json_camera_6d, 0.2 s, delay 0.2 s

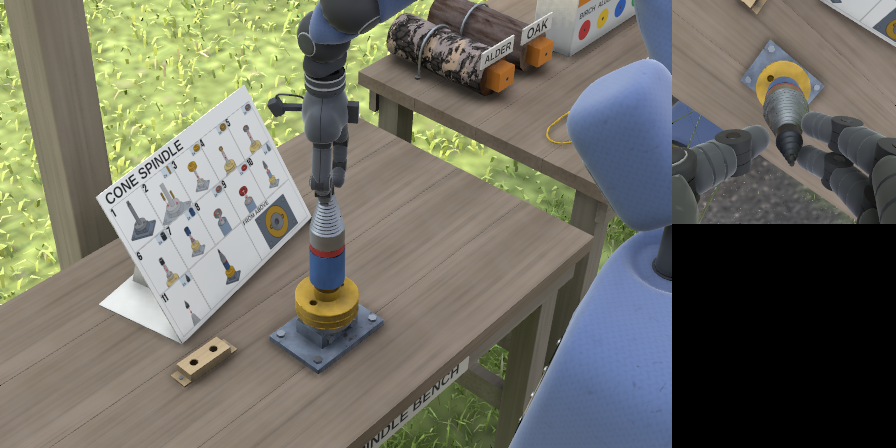R -15 -64 1626, 1 77 64, 13 -64 76, 23, tips 0 -23 176, 15 23 178, -15 22 178. Base. Camera 1297, 1 -78 -62
{"arm": {"position": [-0.015, -0.064, 1.626], "rotation": [-0.991, -0.080, 0.106, 0.132, -0.636, 0.760], "gripper": 0.023, "thumb": [0.000, -0.023, 0.176], "index": [0.015, 0.023, 0.178], "middle": [-0.015, 0.022, 0.178]}, "base": [0.000, 0.000, 0.000]}

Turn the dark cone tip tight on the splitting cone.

{"arm": {"position": [-0.014, -0.065, 1.627], "rotation": [-0.998, 0.042, -0.049, -0.065, -0.636, 0.769], "gripper": 0.012, "thumb": [0.000, -0.018, 0.176], "index": [0.015, 0.017, 0.178], "middle": [-0.015, 0.015, 0.178]}, "base": [0.000, 0.000, 0.000]}
